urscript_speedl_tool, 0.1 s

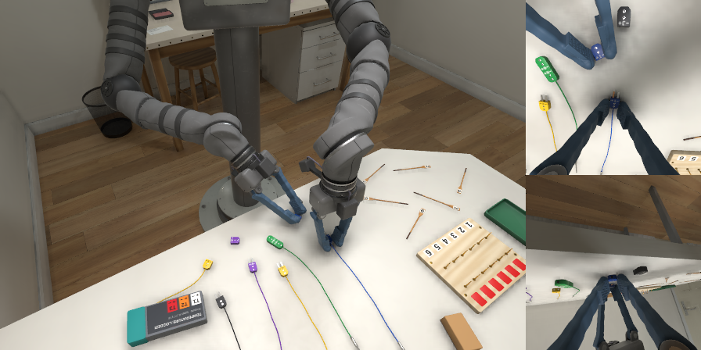R 74 582 431, 67 61 -42, 53 0 84, 15. L 147 586 361, 5 99 -13, 92 0 40, 14. Camera 1381, 0 72 69, 100 1 0

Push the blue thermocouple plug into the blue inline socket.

speedl(in_tool([-0.079, 0.002, -0.043, 0.14, -0.05, 0.11]), a=5) # right
rq_move(255) # right
speedl(in_tool([-0.013, -0.003, -0.086, 0.01, 0.01, -0.08]), a=5) # left
rq_move(255) # left
